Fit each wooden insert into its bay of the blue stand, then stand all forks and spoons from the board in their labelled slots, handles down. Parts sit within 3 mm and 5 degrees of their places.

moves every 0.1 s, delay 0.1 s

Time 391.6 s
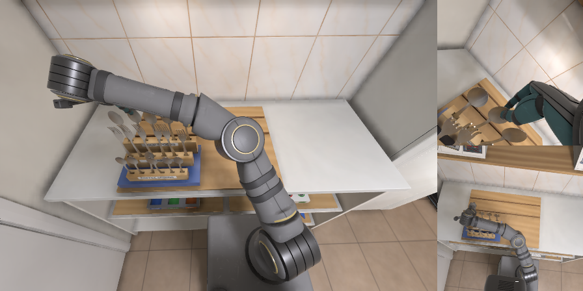C553 R436588347501599511497489599000t513533605i514547606m505537559e512572306 E498553

R499500495505500499500
R500500495505500499500
hold
R501500497503500500500
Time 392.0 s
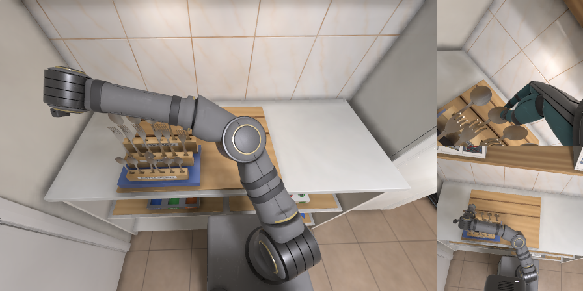C553 R435588346503599517497483599000t513533605i514547606m505537559e512571306 E498553

R501500499
R501501499
R501501500
hold
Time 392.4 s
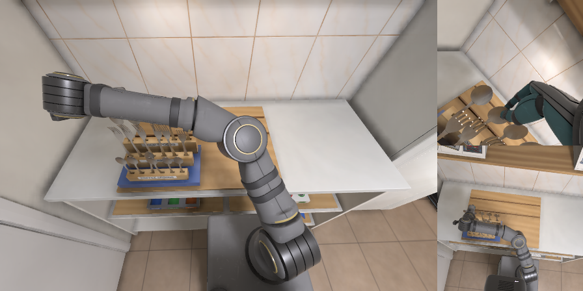C553 R435589345503598519496481598000t513533605i514547606m505537559e513571306 E498553

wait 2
R501500500t500503499i500497499
Rt500501500i500499500
Rt500499500i500501500
Rt500498500i500501500
Rt500498500i500502500
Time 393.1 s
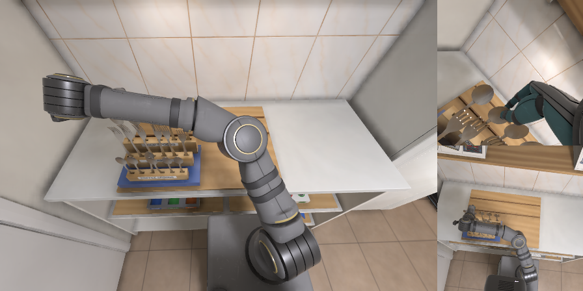C553 R435589345503598520497481598000t513532605i514548606m505537559e513571306 E498553

Rt500497500i500503500
Rt500494500i499506500
Rt500493500m500500502
hold
hold
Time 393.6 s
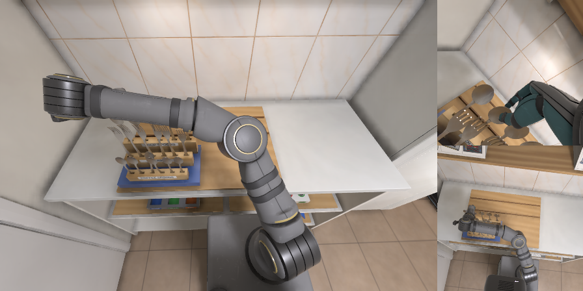C553 R435589345503598519496481598005t513527605i513553606m505537560e513571306 E498553

Rm500500501
Rm500500501
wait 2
R501496500t500498500i500502500
R501491499
R501484497t500498500e494500496
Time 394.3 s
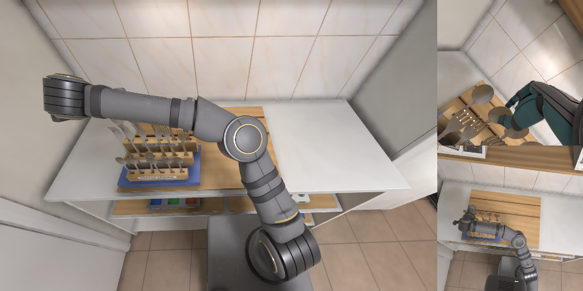C553 R435589345503598519496481598009t513524605i513554606m505537562e513571306 E498553

R499480494
R493487484500502501500
R487499475500504503500
R484515475500505503500e486499489
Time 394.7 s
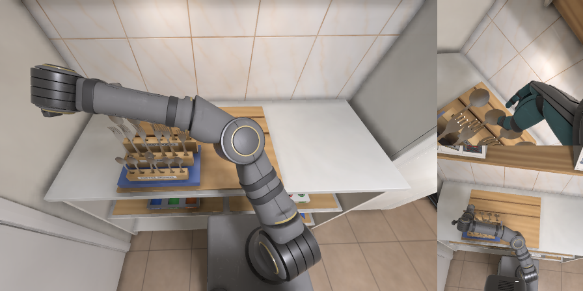C553 R432582344502598519496481598012t512522605i513556606m505537562e509568306 E498553

R485525482500505503500
R490527491500504502500
R496523498
R499515500
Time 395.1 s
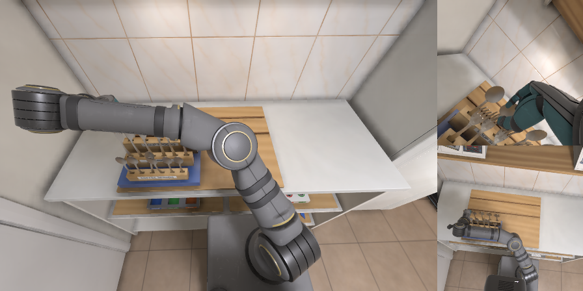C553 R429590337501598519503480598012t512522605i513556606m505537562e507571302 E498553

hold
R501503501500500500500
hold
hold
